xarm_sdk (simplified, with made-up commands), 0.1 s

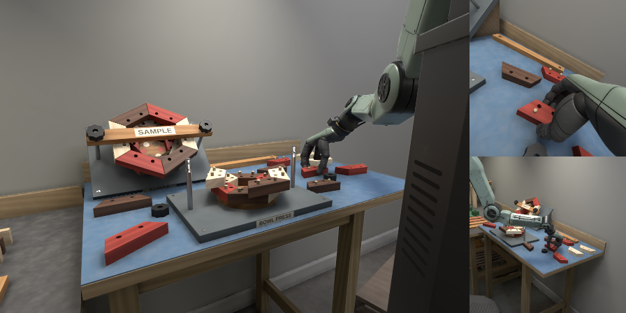R 624 125 24, -11 16 -98, 80 60 0, 42, tips 19 23 149, 31 84 151, 8 85 150, -13 48 79. Base. Camera -355 251 281, 96 17 -22, 17 -99 -1
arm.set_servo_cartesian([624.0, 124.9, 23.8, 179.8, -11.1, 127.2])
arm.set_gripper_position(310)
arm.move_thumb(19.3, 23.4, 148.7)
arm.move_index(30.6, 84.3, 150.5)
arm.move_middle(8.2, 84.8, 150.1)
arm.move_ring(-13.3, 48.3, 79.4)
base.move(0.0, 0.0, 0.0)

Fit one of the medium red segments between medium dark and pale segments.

arm.set_servo_cartesian([624.0, 124.8, 23.6, 179.8, -11.1, 127.2])
arm.set_gripper_position(180)
arm.move_thumb(22.3, 54.4, 140.7)
arm.move_index(28.6, 69.3, 146.5)
arm.move_middle(7.2, 71.8, 145.1)
arm.move_ring(-13.3, 48.3, 75.4)
